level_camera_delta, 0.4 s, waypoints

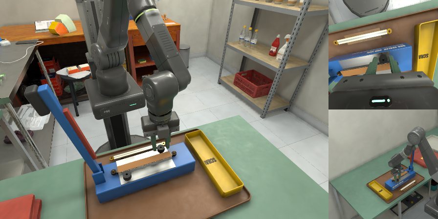R -15 477 440, 0 100 0, 97 0 25, 34. Base. Camera 573, 0 59 80, 100 1 0

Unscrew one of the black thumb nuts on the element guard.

R500500500500596500500 B500500500
